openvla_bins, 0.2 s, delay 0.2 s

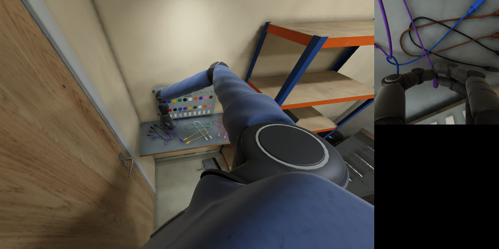R -176 35 1168, 2 65 76, -89 -33 31, 0, tips 0 -13 158, 15 3 159, -15 13 160. Base. Head -44 46. Camera 912, 0 -69 -73

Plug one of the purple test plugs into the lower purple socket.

129 99 97 128 128 128 0 128 131 125 128 125 126 128 126 126 128 128 128 128 128
